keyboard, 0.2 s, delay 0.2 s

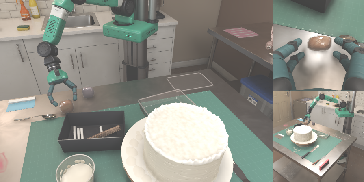R -337 590 765, 33 77 -55, -86 0 -51, 72, tips 18 -44 147, 18 44 146, -18 44 146, -18 -43 146. Camera 638, 0 57 82, 100 0 0

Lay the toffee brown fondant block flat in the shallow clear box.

> f2
